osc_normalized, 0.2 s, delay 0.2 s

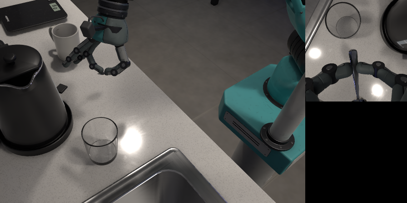R 222 526 187, -22 37 -90, 85 53 1, 3, tips 0 -11 107, 19 79 114, 0 6 109, -19 78 115. Camera -186 723 603, 51 -43 -75, -59 -80 5

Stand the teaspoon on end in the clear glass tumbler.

[-0.048, 0.132, 0.041, 0.130, 0.018, -0.418, 1.00, 0.000, 0.000, 0.000, 0.000, 0.000, 0.000, 0.000, 0.000, 0.000, 0.000, 0.000, 0.000]
